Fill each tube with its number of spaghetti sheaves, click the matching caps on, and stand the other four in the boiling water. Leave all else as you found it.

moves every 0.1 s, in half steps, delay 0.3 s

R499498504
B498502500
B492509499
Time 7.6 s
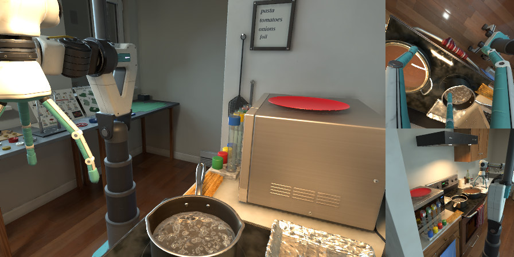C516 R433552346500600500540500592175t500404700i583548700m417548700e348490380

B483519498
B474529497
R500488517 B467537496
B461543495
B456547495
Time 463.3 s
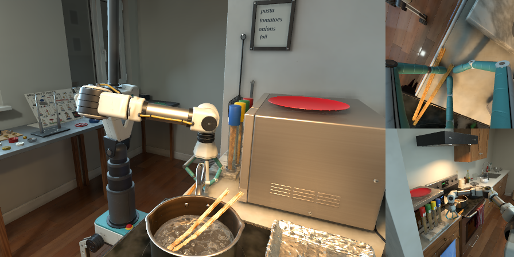C516 R513619448500600500589500455015t500487667i512507667m488507668e425534439

Ri496497500m498501500
Rt500501499i499499499m502499499
Rt500504498i497497497m505497498
Rt500505497i497496496m506497497
Ri497496497
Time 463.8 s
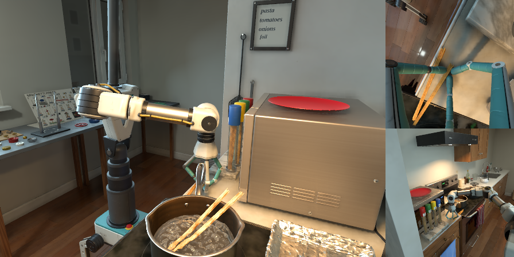C516 R513619448500600500589500455012t500486668i507505668m488507668e425534439

Rm502498499
Rt500504499m500498500
Rm500497500
hold
hold
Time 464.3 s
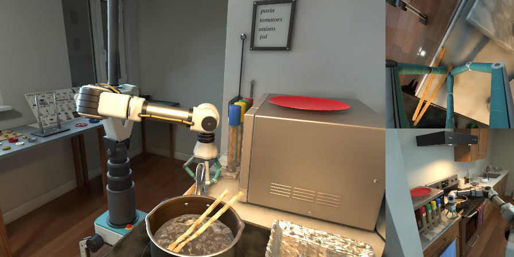C516 R513619448500600500589500455007t500487666i506505667m493506666e425534439

hold
Rt500508496i495493496m504495497
Rt500512493i490490493m509492494
Rt500514492i488489491m510491493
Rt500513493i488491491m511492492
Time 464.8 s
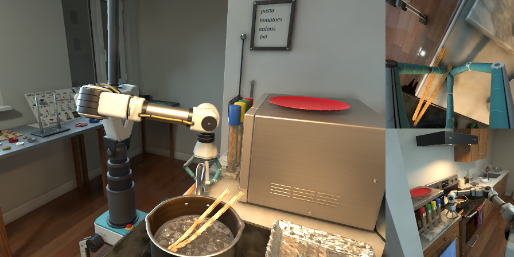C516 R513619448500600500589500455006t500487667i506505667m493505666e425534439

Rt500510496
Rt500509496
hold
hold
hold
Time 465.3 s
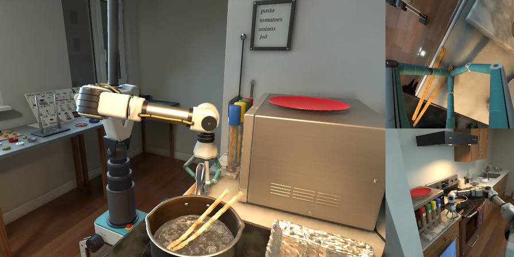C516 R513619448500600500589500455003t500491663i503506667m495506667e425534439

hold
hold
R499496502
R499494502
R499490502
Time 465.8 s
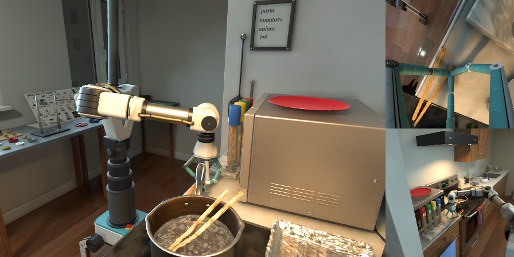C516 R513619448500600500589500455003t500492662i503506667m495507667e425534439

R501484504
R509472505
R517462505
R517468505
hold
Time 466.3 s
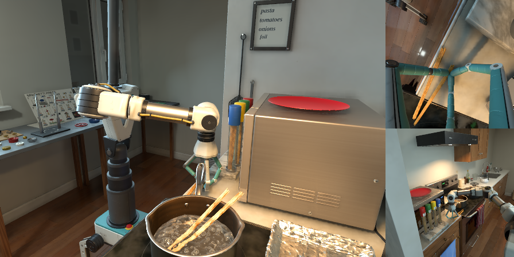C516 R513617448500600500589500455003t500492662i503506667m495507667e425533440

hold
R499496504
hold
hold
R505486504
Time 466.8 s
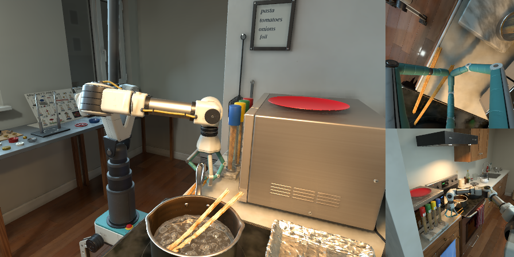C516 R515613448500600500589500455003t500492662i503506667m495507667e427532441

R513476504
R523460507
R524448510
R515434513501502496500
R498424520500506492500
R464410527502512486500e443464482
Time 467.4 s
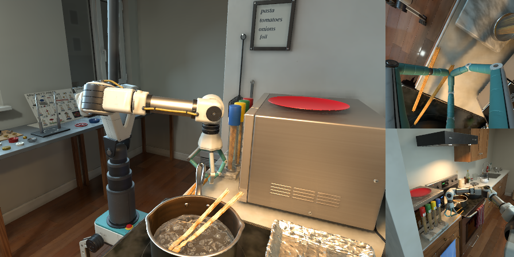C516 R518610449500600500589500455003t500492662i503506667m495507667e429530443

R436398530502516482500e406460471
R416384526503520478500e381462465
R405376515503522476500e368468467
R410368493503524476500
R419366471503524476500
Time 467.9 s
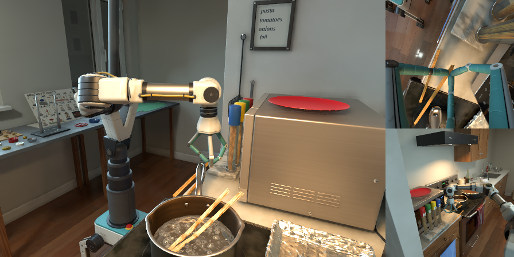C516 R514593453508600500586493450003t500492662i503506667m495507667e417523439

R438368445503524476500
R457376422503524476500
R482388398503526476500
R505402384503526476500e471496499
R527422372501526475500e491496501
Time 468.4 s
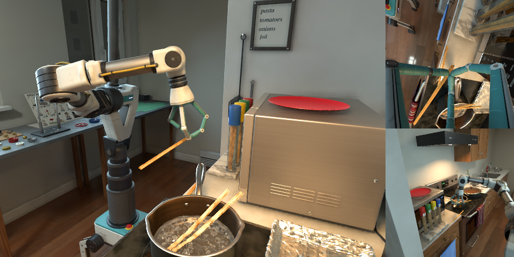C516 R499567448526597500574480436003t500492662i503506667m495507667e394519435

R547440368502526473500e512498502
R566464368500526473500e529504501
R580484370500526473500
R591506377500526473500
R600524387500524473500
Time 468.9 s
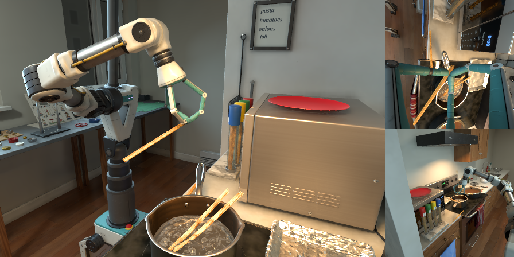C516 R504549423542591497557471423003t500492662i503506668m495507667e392518435

R607546399500526473500
R610564411500526473500
R606578428500524473500
R598586442500524475500
R580584460501520477500
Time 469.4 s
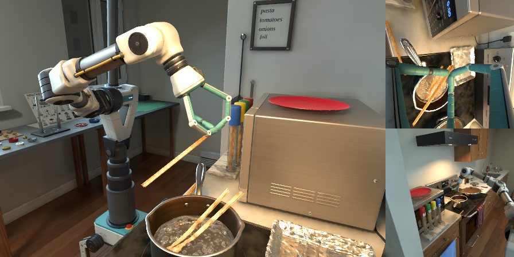C516 R524552398557582490537464414003t500492662i503506668m495507667e405523436

R561576473500516481500e528546496
R538562485500512485500e514536496
R519552491499510489500
R504544495500506492500
R495540496500504494500
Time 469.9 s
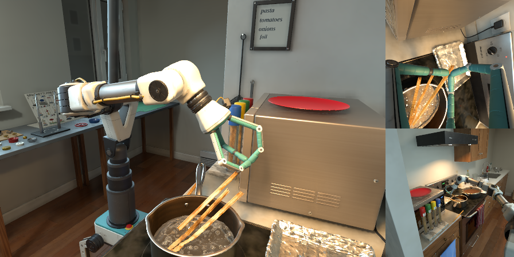C516 R543568386566573482518461410003t500492662i503506668m495507667e413532435

R490534497
R490526499
hold
R495506503
hold
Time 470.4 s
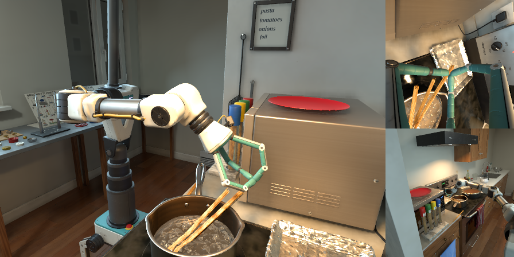C516 R544578384569569479513460409003t500492662i503506668m495507667e411537434

hold
hold
hold
hold
hold
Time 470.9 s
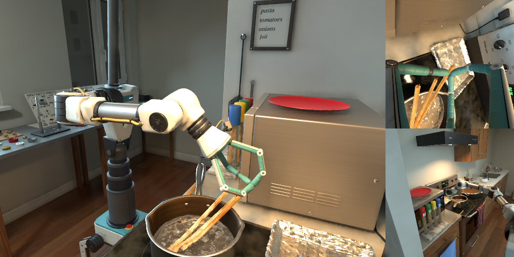C516 R543579384569569479513460409003t500492662i503506668m495507667e410537433

R497496503t500506501i491490493m509491494
R496494505t500495516i503497511m497498511
R492488506t500476531i518506523m478509527
R487480508t500472528i533516527m470515527
R476466511t500480515i528516518m475514517
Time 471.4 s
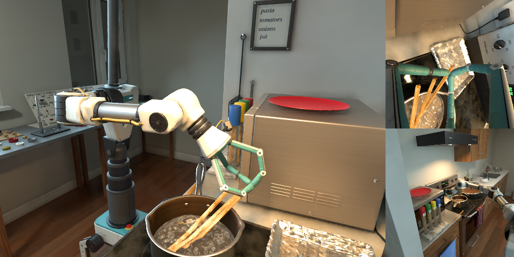C516 R543579384569569479513460409003t500491665i503506669m495506669e410537433

R465452518499498502500t500488506i515508507
R450438533498494508500t500494503
R439432554497486516500
R431440585495476528500
R428454611494468538500
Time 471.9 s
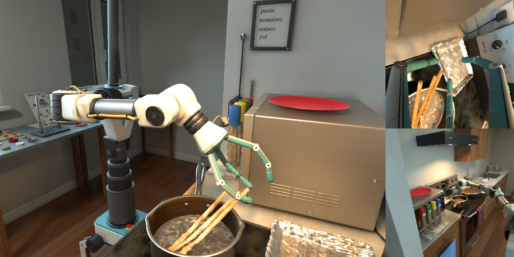C516 R539574385569570479513460409073t500458699i537522699m463522700e405534433

R430474635495462544500e491456510
R435490647494460546500
R441504655493458548500
R449516658493458548500
R455530658493456550500
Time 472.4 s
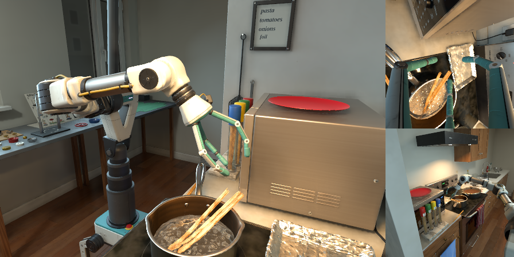C516 R525566405556582488538462416074t500457699i538521699m463522700e399526434

R460542655493458548500e548474519
R465558646493458548500e559482520
R467576632493460548500e568486523
R472598609494460546500
R479614588495462544500
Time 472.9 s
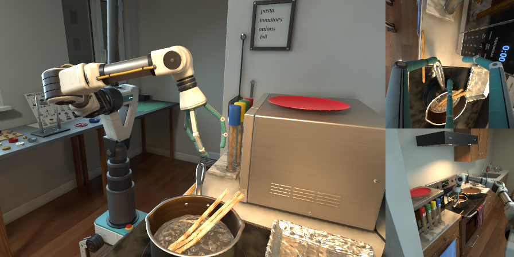C516 R513572436528596495571476434074t500457699i538521699m463522700e406519437

R484616558496466539500
R489608536496472532500
R493584517497480522500
R495560509498488514500
R497534503
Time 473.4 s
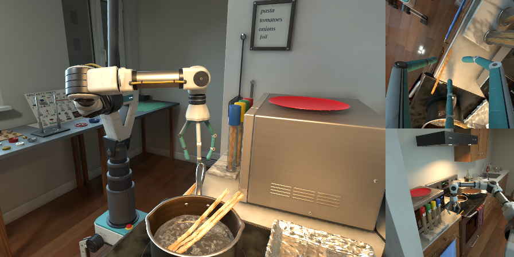C516 R506593455499600494590499456074t500457699i538521699m463522700e421522441

hold
hold
hold
hold
R491502508500512500500
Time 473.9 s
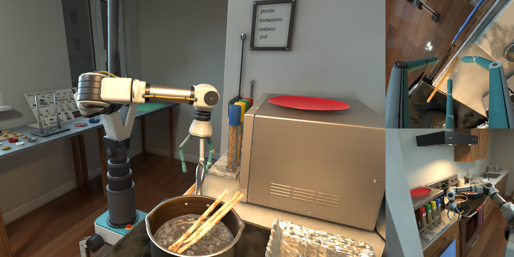C516 R505604456491599493593506463074t500457699i538521699m463522700e425525442

R486506512500526500500e491502495
R481512515500536500500e489502495
R480512517500540500500e489502495
R480514517500540500500e488508492
R481512515502538501500e488508492
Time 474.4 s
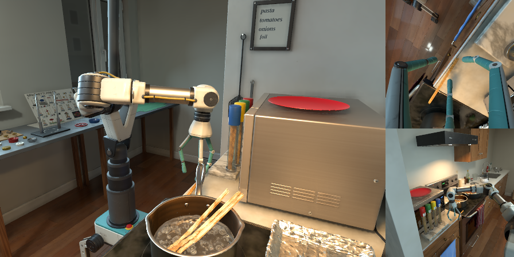C516 R504605457490599493589506456074t500457699i538521699m463522700e424525442

R486514512500528500500
R490516505
R494514498
R494508492
R494500486
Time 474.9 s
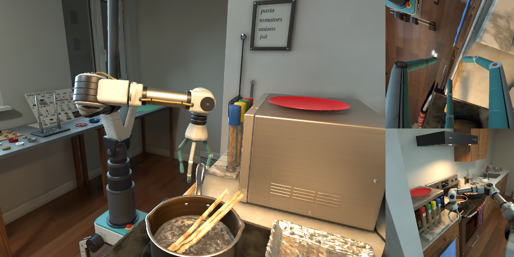C516 R500608460489599496576506435074t500457699i538521699m463522700e422526441

R495498482
R500498479
R507498479
R509498478
R511496478
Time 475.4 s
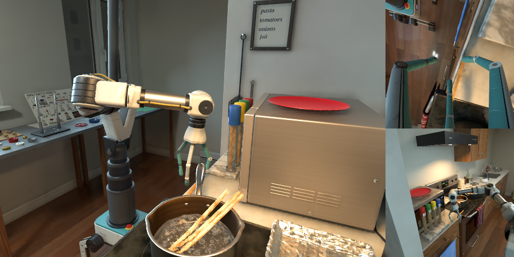C516 R499609457489599496575506434074t500457699i538521699m463522700e421527440

R510496480
R510494482
R509492492
R504488499
R501484509
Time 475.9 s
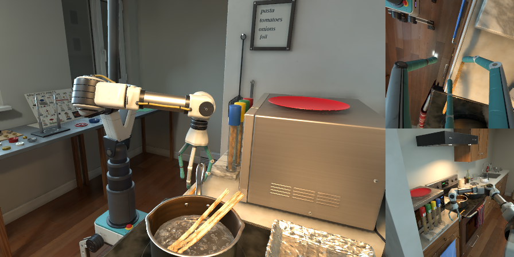C516 R501609452489599496575506434074t500457699i538521699m463522700e422527440

R499480510
R497482510
hold
hold
hold
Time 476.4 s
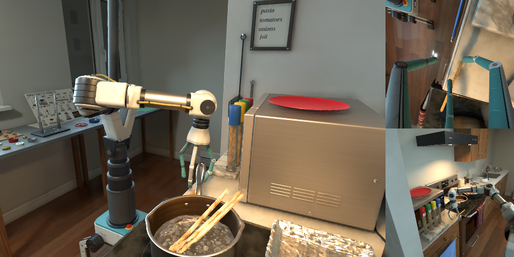C516 R502607452489599496575506434074t500457699i538521699m463522700e422526440

hold
R500502506501496498500t500506488i495497488m505497487
R500506508504492495500t500511473i490495473m510494472
R501510511504488495500t500512472i490495472m510494472
R501512511504488495500t500510483i492496483m508495483
R500516513502488494500t500510494i492495494m508495494
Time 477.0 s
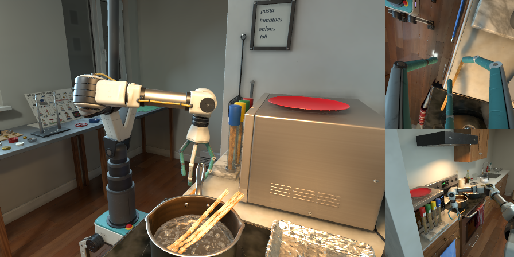C516 R502607452489599496575506435062t500462691i532518691m468519691e422527440

R500520515502488494500i492495499
R502522515502490494500t500505500i495497499m505497500
R506522514502490494500t500503499i497498498m503498499
R512522516502490494500t500507497i493496496m508496496e504512499
R516520516502488494500t500501500i500500501m501500500e504506499
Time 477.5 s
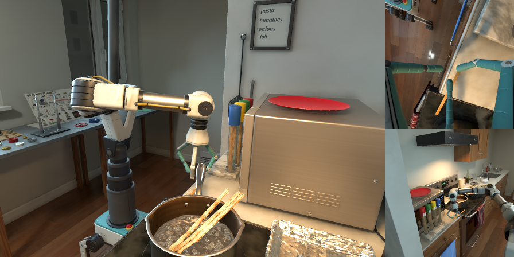C516 R503610454494600498581504441029t500479667i518510668m482510667e420529439

R525516508502488494500i502501502m498501502e514508502
R532512497502488494500
R542508488502488494500
R545506483502488494500
R529506480
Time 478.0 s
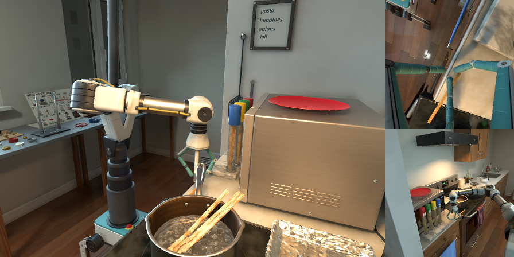C516 R506615457498600499585502448023t500482667i516509667m484509667e422530439

R510508480
R494508477
R488510479
R487508481
R488508484500500500500
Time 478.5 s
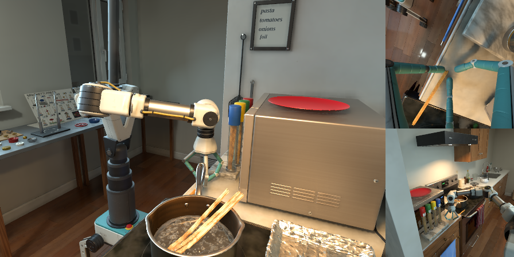C516 R513617453500600500588500453024t500481667i516509668m484509668e424533440

hold
hold
hold
hold
Rt500505500i496498500m505497500
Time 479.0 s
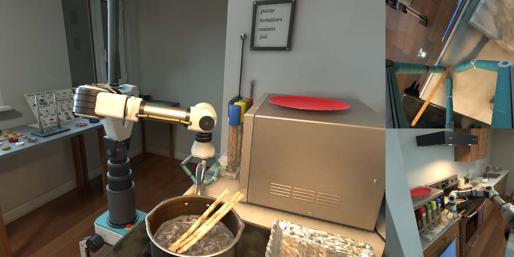C516 R511619449500600500588500453024t500481667i516509668m484509668e422534438

hold
Rt500505501i496497500m505497500
Rt500505500i496497500m505497500
Rt500499500i496497500m501500500
Ri495497499m499500499
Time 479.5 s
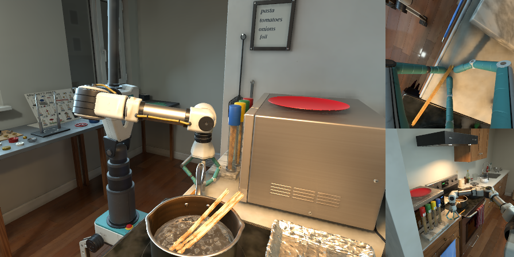C516 R511619449500600500588500453016t500486667i513508668m488507668e422534438

Ri495497499
Ri495497500
Ri496497500
Ri496496500
Rt500503499i498498498m503498499
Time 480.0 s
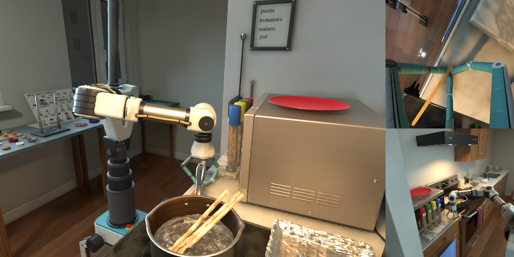C516 R511619449500600500588500453011t500485668i507505668m489506667e422534438

Rt500505497i497497496m505497497
hold
Rt500505498i497496497m503498499
hold
hold
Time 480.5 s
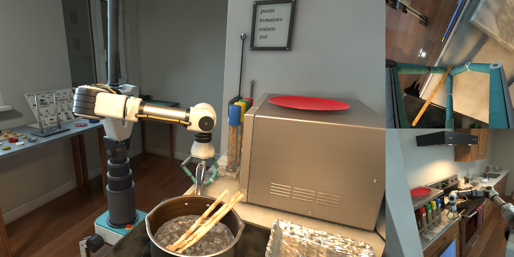C516 R511619449500600500588500453007t500486667i504505667m492505666e422534438

Rt500507496i493494495m506496497
Rt500512493i488491491m511493493
Rt500513493i487490490m512492492
Rt500512494i487489490
Rt500509496i488489490
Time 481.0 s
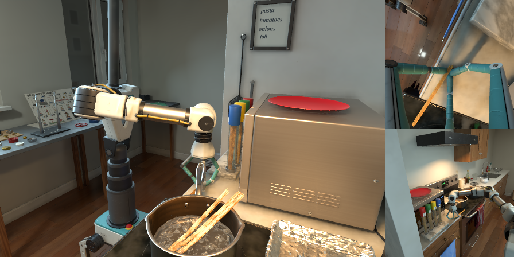C516 R511619449500600500588500453005t500487666i503505667m493505666e422534438

Rm513491490
hold
hold
hold
R499494502
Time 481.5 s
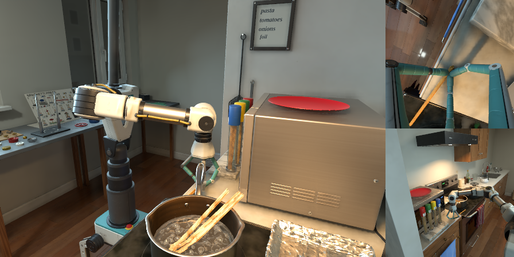C516 R511619449500600500588500453003t500491663i502505667m493505667e422534438

R499490502
R498484506
R496472520
R494464534
R496468532
hold
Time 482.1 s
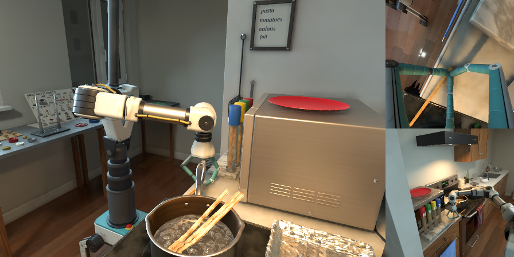C516 R511618449500600500588500453003t500491663i502505667m493505667e422533438

hold
hold
hold
R496488511
R495480522
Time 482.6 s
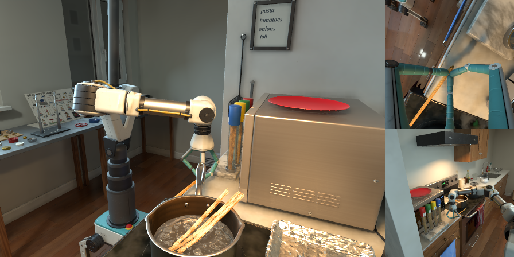C516 R510614453500600500588500453003t500491663i502505667m493505667e422531439

R495466536
R495458544e502478507
R493446548e505472510
R493434544e503466511
R493410529
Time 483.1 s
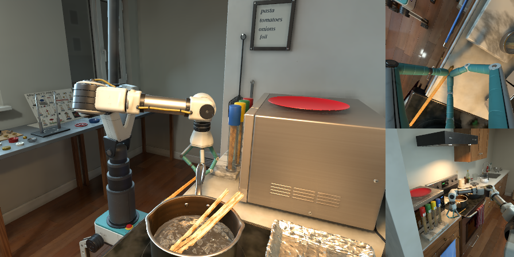C516 R509610457500600500588500453003t500491663i502505667m493505667e422529439

R495386511
R491358495
R485344487
R481336479501502498500e479446514
R477338474502504494500e473446513
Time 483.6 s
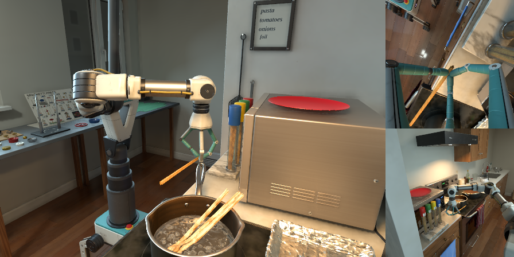C516 R508591461501600500588500453003t500491663i502505667m493505667e421521442

R477346459505510485500e455456503
R479362441506514475500e440474492
R496398413509520463500e431498479
R517438390512524455500e434526469
R539484374513526452500e442548463
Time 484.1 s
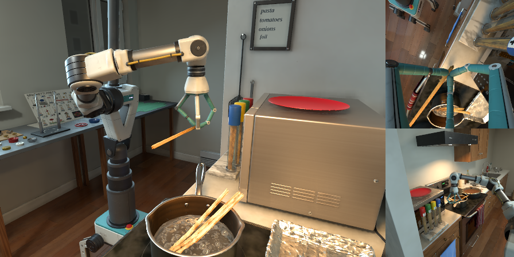C516 R505560455508600502586495449003t500491663i502505667m493505667e414511443

R556520367514528450500
R566546370512528449500
R570560375512528449500
R568568383511526451500
R564568390510526453500
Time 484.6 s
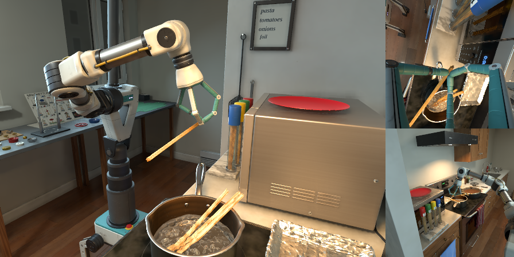C516 R515555430540591508570475433003t500491663i502505667m493505667e403519436

R554564406508522461500
R542554425506518466500
R531542449503512476500
R520532464503508484500
R510526474500506492500
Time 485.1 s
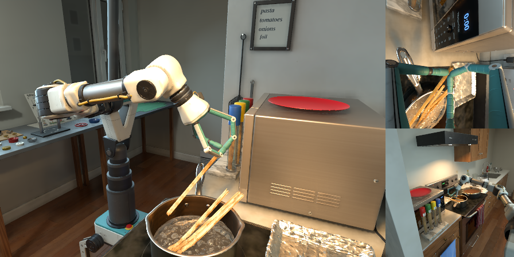C516 R530568408566575505549463421003t500491663i502505667m493505667e399534431

R506526481
R501528484499502497500
R496532486
R493528489e494514498
R490524493
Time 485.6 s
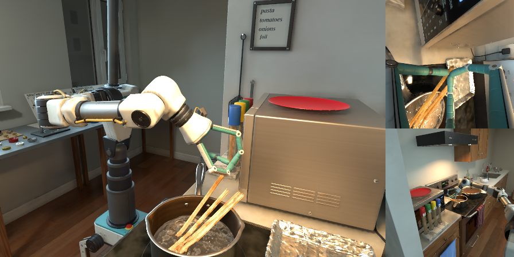C516 R533574401571570503543460419003t500491663i502505667m493505667e398539431

hold
hold
hold
hold
R499498504
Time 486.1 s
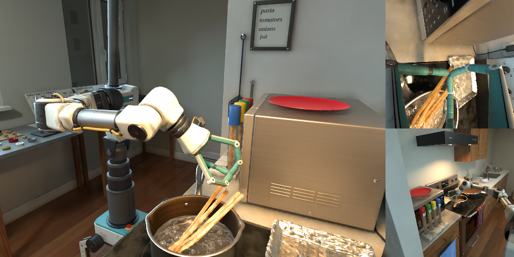C516 R532579399572570503542460419003t500491663i502505667m493505667e397541430

hold
hold
hold
hold
hold
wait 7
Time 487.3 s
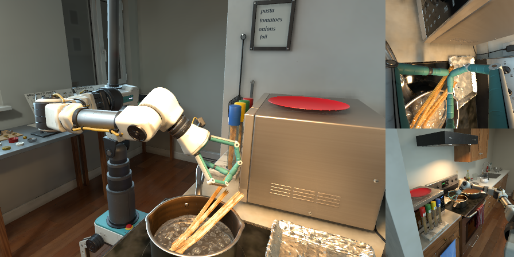C516 R532579399572570503542460419003t500491663i502505667m493505667e397541430

hold
Rt500506500i490490493m511492494
Rt500492518i505499512m497500513
Rt500472531i531514528m474514528
Rt500461530i540520526m465520527
Ri533518515m471517515
Rt500487505
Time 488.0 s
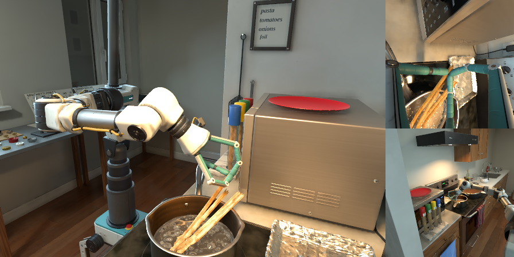C516 R532579399572570503542460419009t500485677i505505677m491505677e397541430

Ri504502501m496502501
Rt500499500
R497492503
R492488504
R484478503
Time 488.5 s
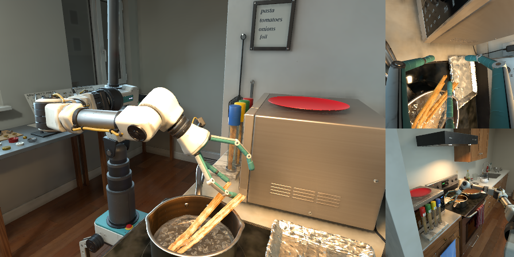C516 R532579399572570503542460419090t500449700i545526699m456525699e397541430

R474466502
R463452505
R447440509
R426432515
R402430526
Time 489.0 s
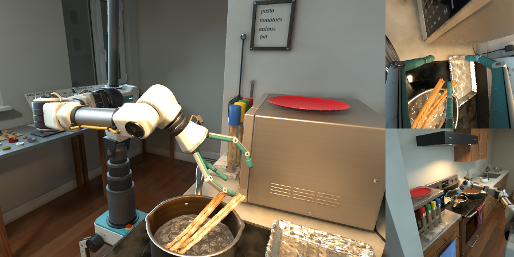C516 R529576399572570503542460419090t500449700i544526699m456525699e394540430

R380434534
R365440542e385510506
R360446544e381518511
R360452544
R372460542
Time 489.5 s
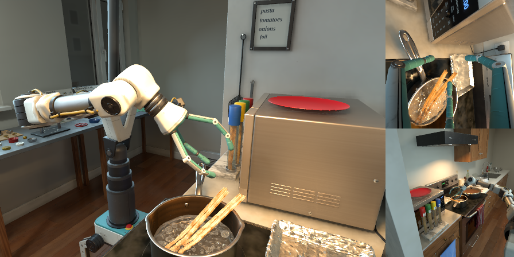C516 R512564402572569503542460419090t500449700i544526699m456525699e376539430

R393470534
R425478527
R457486516
hold
hold
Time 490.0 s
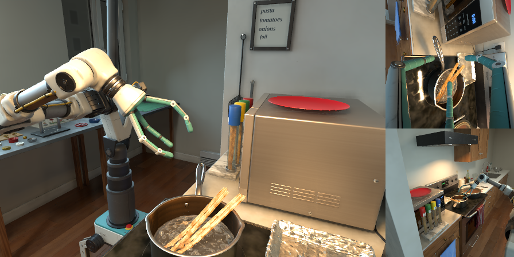C516 R486555409572569502542459419090t500449700i544526699m456525699e357545433

hold
hold
hold
hold
hold
